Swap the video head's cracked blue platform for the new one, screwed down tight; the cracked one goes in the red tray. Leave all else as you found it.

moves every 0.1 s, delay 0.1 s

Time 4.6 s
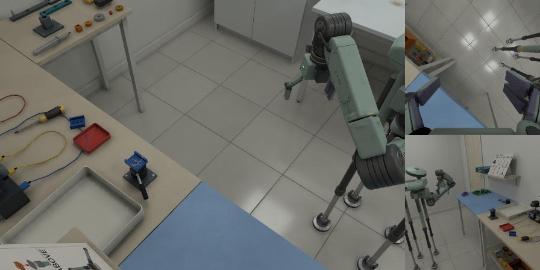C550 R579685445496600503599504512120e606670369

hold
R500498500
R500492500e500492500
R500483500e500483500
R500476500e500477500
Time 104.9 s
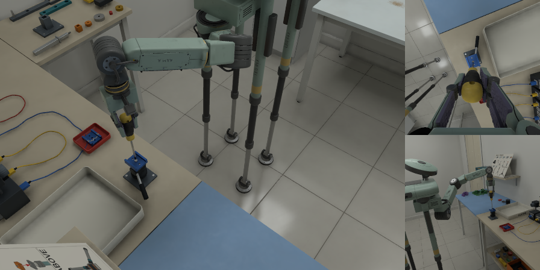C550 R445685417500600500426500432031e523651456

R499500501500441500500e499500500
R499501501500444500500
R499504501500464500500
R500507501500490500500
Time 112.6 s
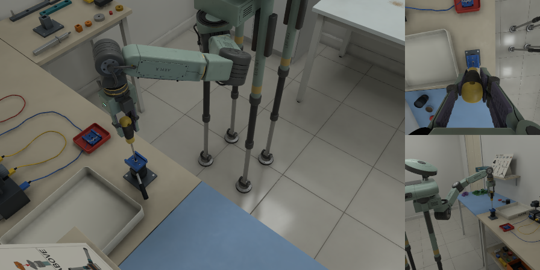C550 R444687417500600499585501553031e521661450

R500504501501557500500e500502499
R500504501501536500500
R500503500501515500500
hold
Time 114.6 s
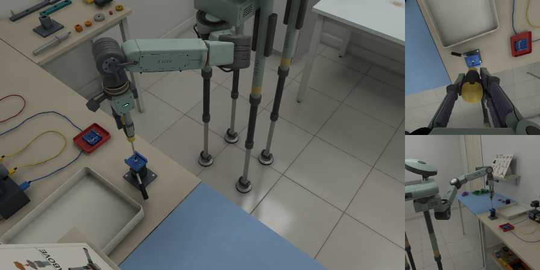C550 R445686417500600500427500568031e522650456

R501500501500441500500
R500501501500441500500e501502499
R500500501500442499500e500500500
R500500502500442500500e500503498
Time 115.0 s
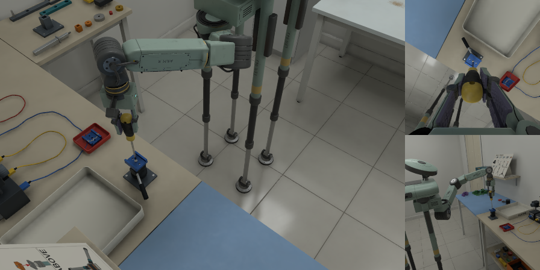C550 R445686417500600500401500489031e523651456

R500500501500442500500e500500500
R500500501500441500500e500502499
R499500501500440500500e499499500
R498500501500440500500
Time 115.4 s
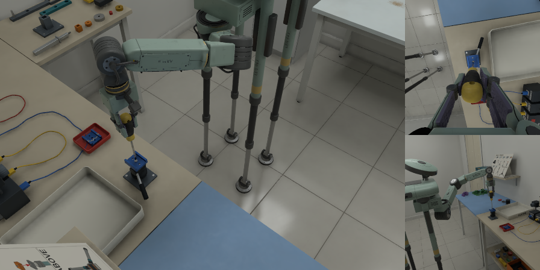C550 R445686417500600500442500418031e523651455

R499500501500445500500
R500504501500466500500
R500507500500490500500
R500506500500521500500
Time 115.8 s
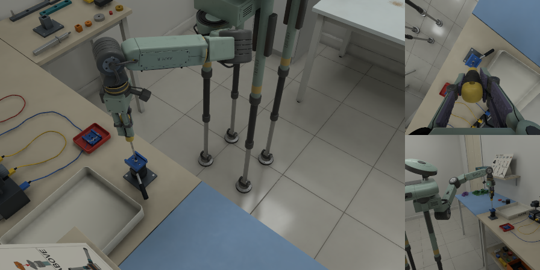C550 R445687418500600499490499401031e523648457

R501503500501546500500
R501503499501558500500
R501503499501559500500
R501504499501560500500
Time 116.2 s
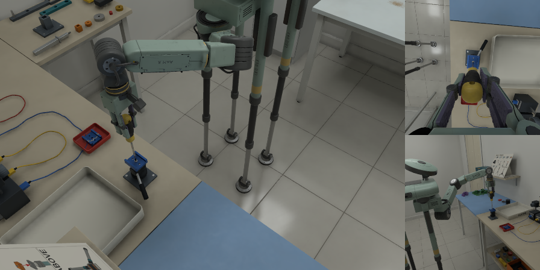C550 R445687418500600499427499432031e523653455

R501504499501561500500
R500504498501561500500
R500503498501560500500
R500503499501561500500
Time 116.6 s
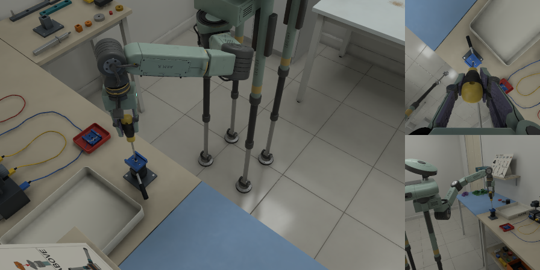C550 R445687417500600499403500522031e522658452

R499504499501560500500
R499504499501560499500e497506497
R499504499501560499500e498499500
R499504499501560500500e499503499
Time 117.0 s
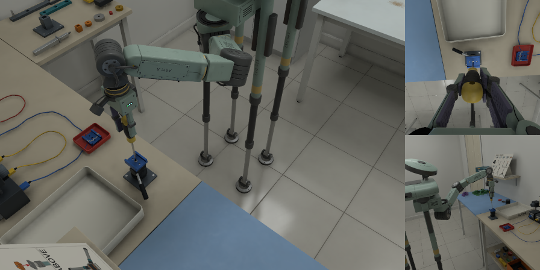C550 R445687417500600499444501583031e522660451

R499503499501559500500e499506498
R498504500501560499500e499501500
R498504500501560499500e499502499
R499504500501560500500e500502499
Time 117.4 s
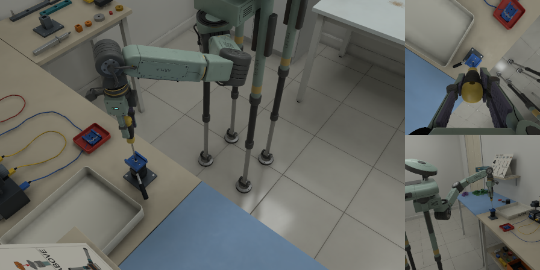C550 R444687417500600499536501593031e521661450

R499504500501559500500e501500500
R499504501501559500500e500504499
R499503501501560500500e499502499
R499503501501561500500e500500500
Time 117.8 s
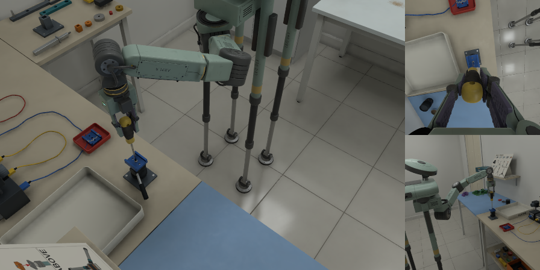C550 R444687417500600499589500545031e521661450

R500503501501557500500
R500503501501536500500
R500503500501514500500
R500503500501503500500
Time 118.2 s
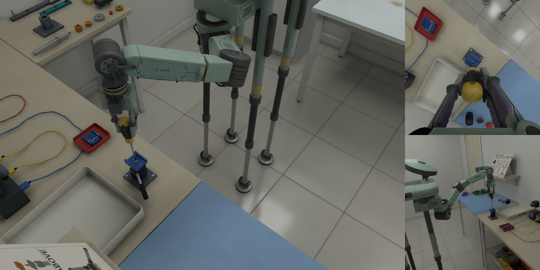C550 R444687417500600499600500493031e521661450

hold
hold
R500498500
R500494499501497500500
R500493499501477500500
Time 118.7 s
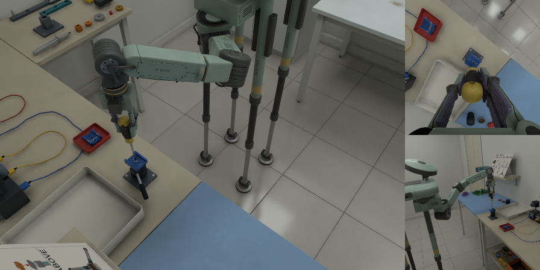C550 R444687417500600500600500493031e520661450

R500497499500455500500
R500500499500443500500
R501500499500442500500
R501499499500441500500
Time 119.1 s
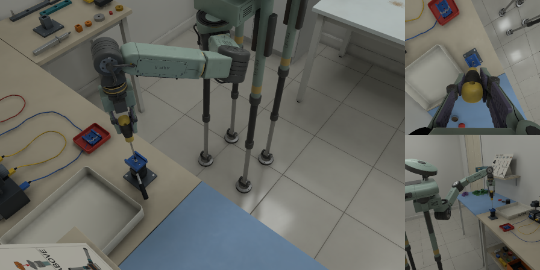C550 R444686417500600500578500563031e521657452

R501500499500441500500
R501500500500442500500
R502500500500441500500
R502500500500441500500e502493504
